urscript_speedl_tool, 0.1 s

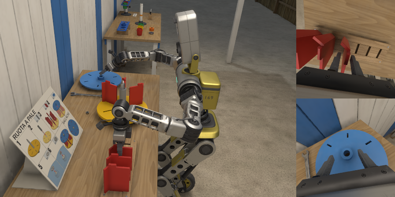R -268 816 1792, -69 67 28, 38 0 92, 74. L -75 782 913, 0 100 0, 5 0 100, 30. Base. Camera 1766, 3 50 87, 100 -6 0

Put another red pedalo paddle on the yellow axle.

speedl(in_tool([0.000, 0.000, 0.000, 0.00, 0.00, 0.00]), a=5) # right
rq_move(83) # right
speedl(in_tool([0.000, -0.001, 0.065, 0.00, 0.00, 0.00]), a=5) # left
rq_move(186) # left
set_base([0.000, 0.000, 0.00])
